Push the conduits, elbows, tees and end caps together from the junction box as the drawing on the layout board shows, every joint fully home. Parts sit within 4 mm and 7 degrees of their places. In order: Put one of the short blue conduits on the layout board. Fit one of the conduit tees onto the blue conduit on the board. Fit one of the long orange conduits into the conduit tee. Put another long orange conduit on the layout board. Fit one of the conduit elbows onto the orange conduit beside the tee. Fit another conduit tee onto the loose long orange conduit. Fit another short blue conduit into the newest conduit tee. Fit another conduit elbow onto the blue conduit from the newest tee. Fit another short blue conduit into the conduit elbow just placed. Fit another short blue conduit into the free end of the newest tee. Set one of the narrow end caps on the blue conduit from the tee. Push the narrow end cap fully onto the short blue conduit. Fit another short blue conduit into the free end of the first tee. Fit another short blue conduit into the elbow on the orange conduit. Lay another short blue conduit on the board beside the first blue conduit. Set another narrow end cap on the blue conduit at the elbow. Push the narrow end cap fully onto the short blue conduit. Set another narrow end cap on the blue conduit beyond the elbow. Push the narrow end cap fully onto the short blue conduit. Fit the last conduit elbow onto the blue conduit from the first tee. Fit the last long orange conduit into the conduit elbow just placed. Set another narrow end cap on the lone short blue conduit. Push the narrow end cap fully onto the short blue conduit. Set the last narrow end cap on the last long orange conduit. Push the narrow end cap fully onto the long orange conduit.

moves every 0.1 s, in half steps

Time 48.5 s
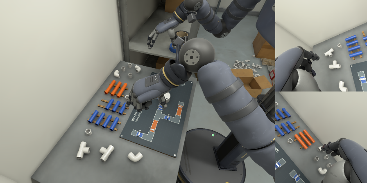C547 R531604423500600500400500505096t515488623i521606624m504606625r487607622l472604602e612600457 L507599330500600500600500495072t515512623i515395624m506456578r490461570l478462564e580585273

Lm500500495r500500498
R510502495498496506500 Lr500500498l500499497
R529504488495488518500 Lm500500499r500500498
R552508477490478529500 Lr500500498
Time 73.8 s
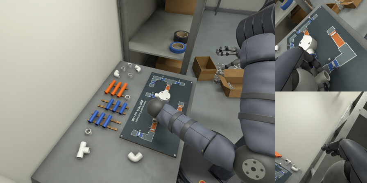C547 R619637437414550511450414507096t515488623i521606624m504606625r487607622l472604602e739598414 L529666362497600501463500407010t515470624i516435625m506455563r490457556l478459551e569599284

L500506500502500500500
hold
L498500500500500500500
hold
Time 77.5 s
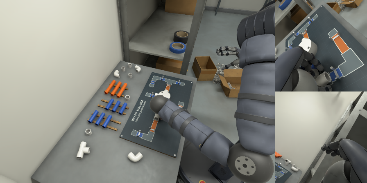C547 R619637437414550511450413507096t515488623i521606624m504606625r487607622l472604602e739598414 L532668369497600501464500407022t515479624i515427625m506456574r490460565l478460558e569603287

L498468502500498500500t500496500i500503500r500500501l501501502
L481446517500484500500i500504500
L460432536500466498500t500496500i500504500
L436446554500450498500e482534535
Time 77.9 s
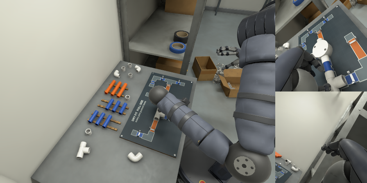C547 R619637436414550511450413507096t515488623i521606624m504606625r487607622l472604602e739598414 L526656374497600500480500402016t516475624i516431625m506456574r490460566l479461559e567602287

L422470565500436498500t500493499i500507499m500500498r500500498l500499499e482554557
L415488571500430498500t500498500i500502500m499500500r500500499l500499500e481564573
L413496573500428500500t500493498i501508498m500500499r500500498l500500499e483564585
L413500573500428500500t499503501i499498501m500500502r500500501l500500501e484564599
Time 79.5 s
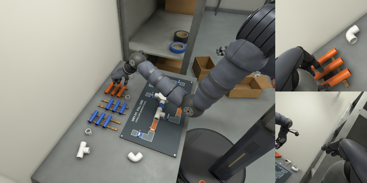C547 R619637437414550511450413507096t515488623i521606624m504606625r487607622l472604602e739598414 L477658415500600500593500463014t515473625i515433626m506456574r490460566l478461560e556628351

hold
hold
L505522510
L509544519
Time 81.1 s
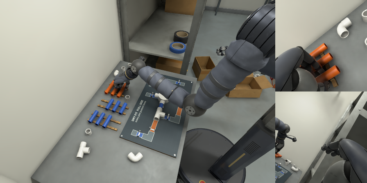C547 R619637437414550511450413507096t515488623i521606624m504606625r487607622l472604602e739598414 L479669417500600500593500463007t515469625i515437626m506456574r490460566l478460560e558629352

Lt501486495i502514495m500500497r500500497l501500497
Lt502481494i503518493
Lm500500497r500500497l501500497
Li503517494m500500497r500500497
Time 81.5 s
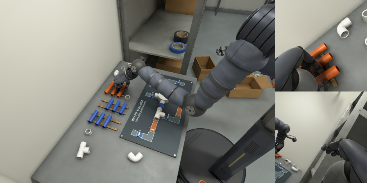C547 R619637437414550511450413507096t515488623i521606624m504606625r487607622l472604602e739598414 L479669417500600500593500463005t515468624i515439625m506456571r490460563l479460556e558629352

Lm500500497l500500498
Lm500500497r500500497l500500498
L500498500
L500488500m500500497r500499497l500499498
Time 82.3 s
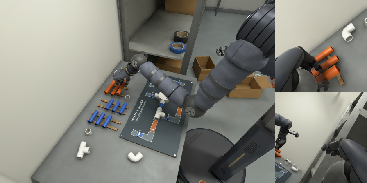C547 R619637437414550511450413507096t515488623i521606624m504606625r487607622l472604602e739598414 L480659414500600499593500463006t515468624i516439625m506456564r490459557l478459552e558629351

L544458431494500502500m500499498r500499499l500499499
L553476417492500501500
L554488413492500503500
L554496413492500503500r499499499
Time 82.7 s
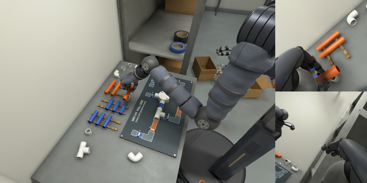C547 R619637437414550511450413507096t515488623i521606624m504606625r487607622l472604602e739598414 L491654397497600494593501463006t515468624i516439625m506455562r490458556l478458551e567630337

L554500413492500501500
L554502413492500501500
L556500413492500501500
L556500413492500501500
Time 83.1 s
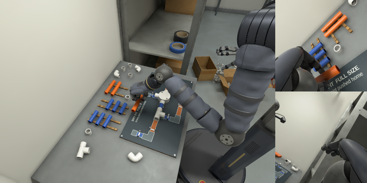C547 R619637437414550511450413507096t515488623i521606624m504606625r487607622l472604602e739598414 L503654378495599489593500463006t515468624i516439625m506455562r490457556l478458551e580628321

L554502413492500503500e565462418
L554506413492500503500e558446405
L553512415492500503500e556436407
L549530421492500501500e559438428
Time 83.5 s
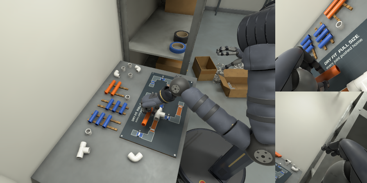C547 R619637437414550511450413507096t515488623i521606624m504606625r487607622l472604602e739598414 L515656359493598483593501463006t515468624i516439625m506455562r490457556l478458551e594617302

L540544434494500502500e544440439
L524544461e521462461
L509536487498500500500e507490488
L500522500
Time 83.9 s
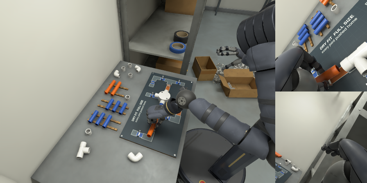C547 R619637437414550511450413507096t515488623i521606624m504606625r487607622l472604602e739598414 L519664352492598481593500463006t515468624i516439625m506455562r490457556l478458551e600609294

hold
hold
hold
L502508504
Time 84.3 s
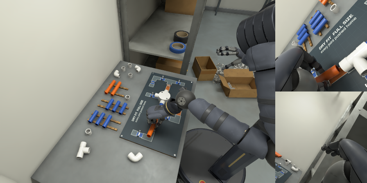C547 R619637437414550511450413507096t515488623i521606624m504606625r487607622l472604602e739598414 L519665352492598480593500463006t515468624i516439625m506455562r490457556l478458551e600610294

L503516508500498500500
L505514508
L504506506
L502500504e496498498
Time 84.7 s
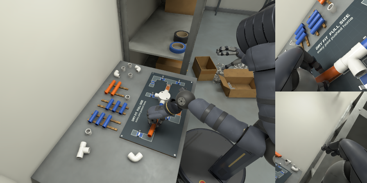C547 R619637437414550511450413507096t515488623i521606624m504606625r487607622l472604602e739598414 L520667354493598480593500464006t515468624i516439625m506455562r490457556l478458551e601611296

L502498504e488494493
L502498504e490496493
L502498504
L502500502506500498500
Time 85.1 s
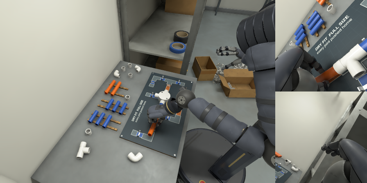C547 R619637437414550511450413507096t515488623i521606624m504606625r487607622l472604602e739598414 L520667355493598481593500464006t515468624i516439625m506455562r490457556l478458551e600611295

L500504500514500495500
L500506498518500493500
L500506500518500493500
L500504500512500495500
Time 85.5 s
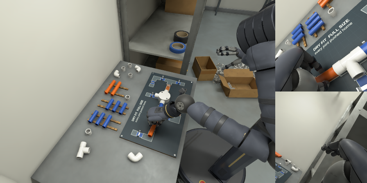C547 R619637436414550511450413507096t515488623i521606624m504606625r487607622l472604602e739598414 L520668355497600493593500464006t515468624i516439625m506455562r490457556l478458551e599608292

hold
hold
hold
L503500508
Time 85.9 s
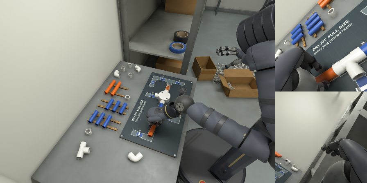C547 R619637437414550511450413507096t515488623i521606624m504606625r487607622l472604602e739598414 L521668355498600494593500464006t515468624i516439625m506455562r490457556l478458551e599607291

L505500514502500500500
L507500518504500498500
L507500518504500498500
L505500512
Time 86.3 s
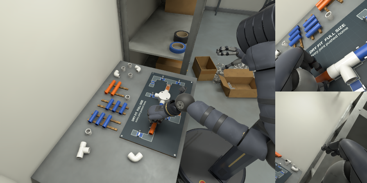C547 R619637437414550511450413507096t515488623i521606624m504606625r487607622l472604602e739598414 L522668359498600496593500464006t514468624i515439625m506455562r490457556l478458551e600609293

Lt504483494r500499500
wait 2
Lt503487496i502513496
Lt501496499i501504499
Lt500501500i500499500
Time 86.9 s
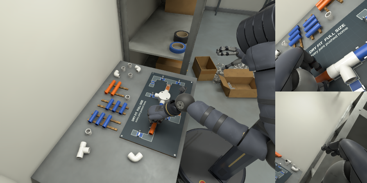C547 R619637436414550511450413507096t515488623i521606624m504606625r487607622l472604602e739598414 L522668359499600496593500464006t514468624i515438626m506455562r490457556l478458551e600609293

Lt500502500i500498500
Lt501503500i500498500
Lt501504500i500497500
Lt501504500i500497500m500501505r500502503l500502504
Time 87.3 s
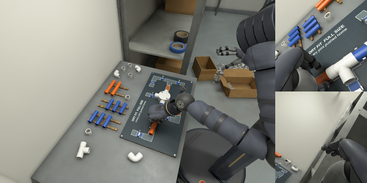C547 R619637437414550511450413507096t515488623i521606624m504606625r487607622l472604602e739598414 L522668360499600496593500464012t515471624i515435626m506455562r490457556l478458551e600609293

Lm500501506r500501503l500501503
Lm500500506r500502506l501502505
Lm500500504r500501504l501500503
Lm500499504r500500502l500500503
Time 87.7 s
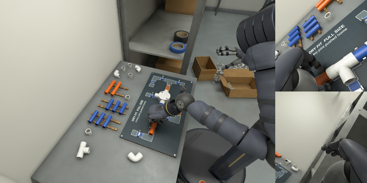C547 R619637437414550511450413507096t515488623i521606624m504606625r487607622l472604602e739598414 L522668359499600496593500464015t515474624i515432626m507456569r490459562l478460556e600609293

Lm500500502r500500502l500500502
Lm500500502r500500502
Lm500500502r500500502l501500501
Lr500500502l501500501
L500498500t500501500i500499499m500500502
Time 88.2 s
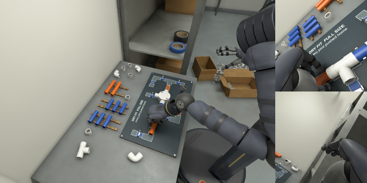C547 R619637437414550511450413507096t515488623i521606624m504606625r487607622l472604602e739598414 L522668359499600496593500464015t515474624i515432626m507456573r490459565l479460559e600609293

L500488500l500501501
L498472502t500499500i500501500r500501501
L487450513t500499500
L474438528
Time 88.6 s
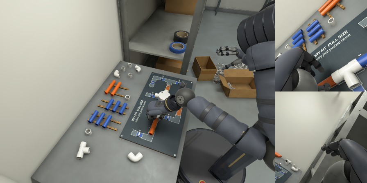C547 R619637436414550511450413507096t515488623i521606624m504606625r487607622l472604602e739598414 L520660361498600496593500464014t515474624i515433626m507456574r490460566l478461559e598609293

L453448553
L435466570502500498500e401548548
L427482580
L425494581
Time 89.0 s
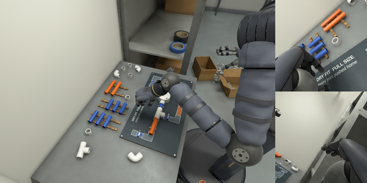C547 R619637437414550511450414507096t515488623i521606624m504606625r487607622l472604602e739598414 L507654376499600497593500464014t515474624i515433626m507456574r490460566l478461559e579618302

L427498584
L427498582502502500500
L427498582
L427500582502500500500
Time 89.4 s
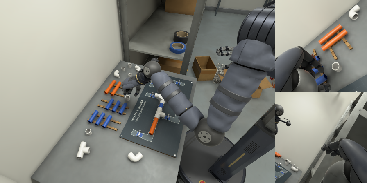C547 R619637437414550511450413507096t515488623i521606624m504606625r487607622l472604602e739598414 L491654394500600498593499463014t515474624i515433626m507456574r490460566l478461559e561624319

L427500582
L427502582504500500500
L427504580
L431510576
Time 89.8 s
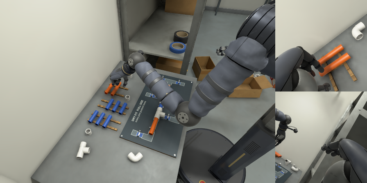C547 R619637437414550511450413507096t515488623i521606624m504606625r487607622l472604602e739598414 L475655411500600499593499463014t515474624i515433626m507456574r490460566l478461559e547624338

L448516559
L468520538
L485514515
L498506504
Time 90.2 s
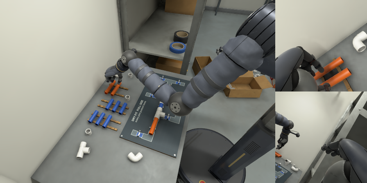C547 R619637437414550511450413507096t515488623i521606624m504606625r487607622l472604602e739598414 L468658418500600499593500463014t515474624i515433626m507456574r490460566l478461559e542622348

hold
hold
L503522510
L507544520
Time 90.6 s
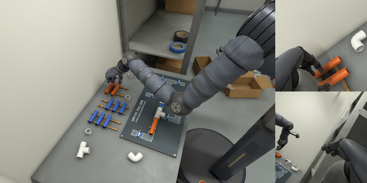C547 R619637437414550511450413507096t515488623i521606624m504606625r487607622l472604602e739598414 L469661419500600500593500463014t515474624i515433626m507456574r490460566l478461559e543622348

L507548516
L502538506502498500500
L500528500
L500518498
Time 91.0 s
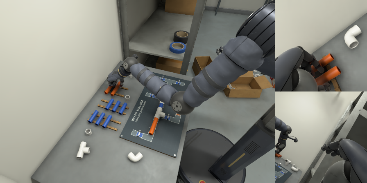C547 R619637437414550511450413507096t515488623i521606624m504606625r487607622l472604602e739598414 L469669421500600500593500464014t515474624i515433626m507456574r490460566l478461559e545623351

hold
hold
Lt500497500i500504500
L500500500t500496500i500505500
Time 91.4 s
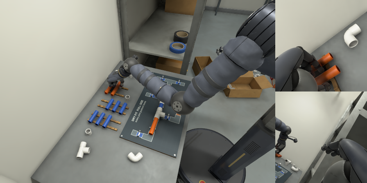C547 R619637437414550511450413507096t515488623i521606624m504606625r487607622l472604602e739598414 L470669421500600500593500464012t515472624i516435626m507456574r490460566l478461559e545624351

Lt500496500i500505500
Lt500496500i500506500
Lt500501500i500502500
Lt500494498i501507497m500501499r500500499l501500499
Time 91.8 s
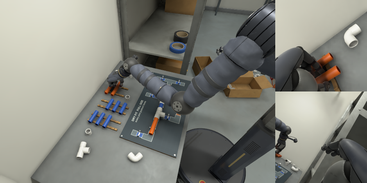C547 R619637437414550511450413507096t515488623i521606624m504606625r487607622l472604602e739598414 L469669421500600500593500464009t515471624i515438626m507456574r490460566l478461559e545623351

Lt501487496i502513495m500500497r500500497l501500497
Lt502483495i503516494
Lm500500497r500500497l501500497
Lm500500497r500500497
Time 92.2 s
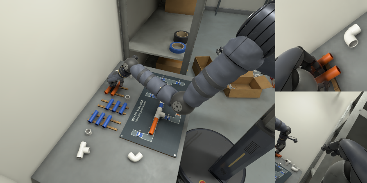C547 R619637437414550511450413507096t515488623i521606624m504606625r487607622l472604602e739598414 L469669421500600500593500464006t515469624i516440625m507456571r490460562l479461556e545624351

Lt501484495m500500497r500500497l501499498
Lm500500497r500500497l500500498
hold
L500498500m500500497r500499497l500500498
L500486500
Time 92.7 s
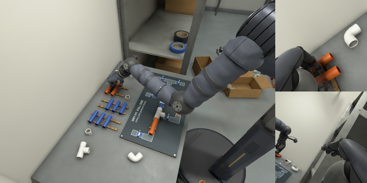C547 R619637437414550511450413507096t515488623i521606624m504606625r487607622l472604602e739598414 L469669421500600500593500464006t515469624i516439625m507456567r490460559l479461553e545624351

L502468500500502500500t502484495m500500497l500499498
L512444501498514500500
L524428500498528500500m500499498r500499499l500499499e478488465
L540442499498546502500
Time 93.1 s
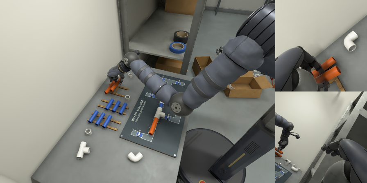C547 R619638437414550511450413507096t515488623i521606624m504606625r487607622l472604602e739598414 L472659421500600500589500455006t515469624i516440625m507456564r490459557l478460551e543622347

L552466499496560502500
L558486500496568502500r499499499l500499500
L558494502498570502500
L558500502498568502500
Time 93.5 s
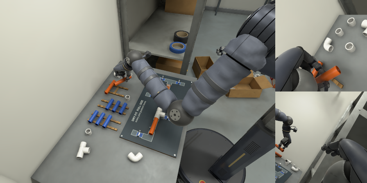C547 R619637437414550511450413507096t515488623i521606624m504606625r487607622l472604602e739598414 L484654421497600498559500419007t515469624i516440625m507455563r490458556l478459551e539618334

L558502500498568502500
L558500498500568504500
L558500498500568504500
L558500500500568502500
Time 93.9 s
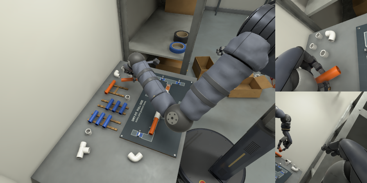C547 R619637437414550511450413507096t515488623i521606624m504606625r487607622l472604602e739598414 L496654421492600499513500401007t515469624i516440625m507455563r490458556l478458551e534613326

L556502500500568502500
L556500500502570502500
L556500500502570502500
L556500500502568504500e489494511
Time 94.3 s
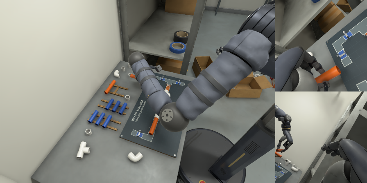C547 R619637437414550511450413507096t515488623i521606624m504606625r487607622l472604602e739598414 L508654421490599504462500407007t515469624i516440625m507455563r490458556l478458551e530608325

L556500500504568504500
L558500500504568502500
L556500498502568502500
L556500498502568500500
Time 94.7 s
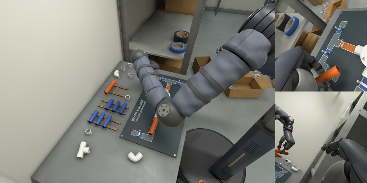C547 R619637437414550511450413507096t515488623i521606624m504606625r487607622l472604602e739598414 L521654421491599511422499437007t515469624i516440625m507455563r490458556l478458551e527608329

L554500499504568500500t504484495r500499500
L554500499504568500500
L556500500504568500500
L556502500504568500500
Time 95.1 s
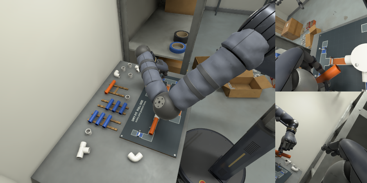C547 R619637437414550511450413507096t515488623i521606624m504606625r487607622l472604602e739598414 L533654421497599517401500483007t517469624i516440625m507455563r490457556l478458551e525608336

L554506499504566500500
L554524499504566498500t501484495
L548540499504560498500
L530546500502538500500
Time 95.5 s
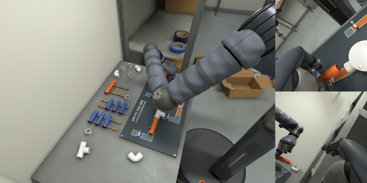C547 R619637437414550511450413507096t515488623i521606624m504606625r487607622l472604602e739598414 L545659421506598519405500531007t517469624i516440625m507455563r490457556l478458551e526610345

L512542501500514500500
L502526500
hold
hold
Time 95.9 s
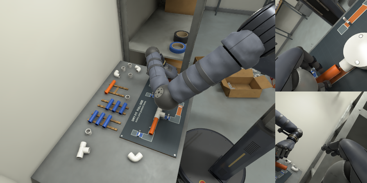C547 R619637437414550511450413507096t515488623i521606624m504606625r487607622l472604602e739598414 L546665421508598519407500537007t517469624i516440625m507455563r490457556l478458551e528611348

Lt500484495
L500500498
L498508496502504500500
L499516492504508502500
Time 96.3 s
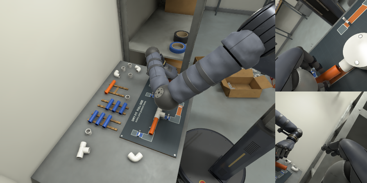C547 R619637437414550511450413507096t515488623i521606624m504606625r487607622l472604602e739598414 L546665421508598519407500538007t516469624i516439625m507455563r490457556l478458551e528611347

L499514492
L498506494
L498500496500502500500
L498498496
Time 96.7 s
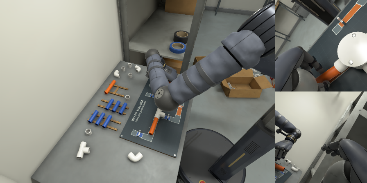C547 R619637437414550511450413507096t515488623i521606624m504606625r487607622l472604602e739598414 L546667419507598520409499540007t516469624i516439625m507455563r490457556l478458551e528611346

L498496496
L498496496
L500500498492500501500
L500504500486500505500
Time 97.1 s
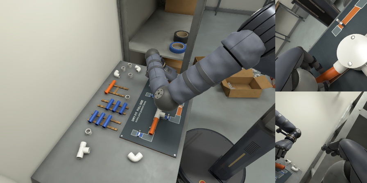C547 R619637437414550511450413507096t515488623i521606624m504606625r487607622l472604602e739598414 L545667418507598518409499541007t516469624i516439625m507455563r490457556l478458551e527611346

L500506500482500507500
L498508500482500507500
L498504500488500505500
hold
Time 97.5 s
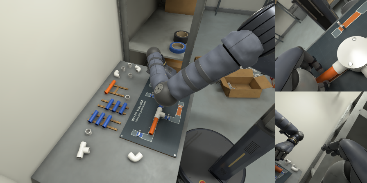C547 R619637437414550511450413507096t515488623i521606624m504606625r487607622l472604602e739598414 L545668418503600506409500541006t516469624i516439625m507455563r490457556l478458551e528611352

hold
hold
L497500492
L495502484498500502500
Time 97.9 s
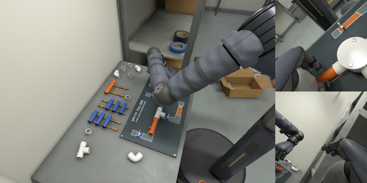C547 R619637437414550511450413507096t515488623i521606624m504606625r487607622l472604602e739598414 L545668417503600506409500541006t516469624i516439625m507455563r490457556l478458551e527611351

L493502482
L493502482496500502500
L495500488
hold
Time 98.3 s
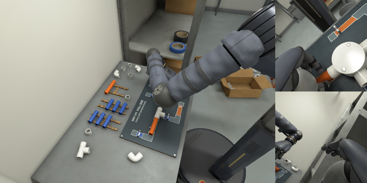C547 R619637437414550511450413507096t515488623i521606624m504606625r487607622l472604602e739598414 L544668414501600504409499541007t516469624i516439625m507455563r490457556l478458551e527611349

hold
hold
Lt501488496i502512496
Lt500496499i500504499
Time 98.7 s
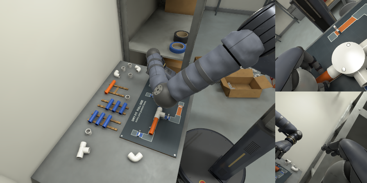C547 R619637437414550511450413507096t515488623i521606624m504606625r487607622l472604602e739598414 L544668414501600504409500541007t516469624i516439625m507455563r490457556l478458551e527611349

Lt500501500i500499500
Lt500502500i500498500
L500500498t500503500i500497500
Lt501503500i500497500
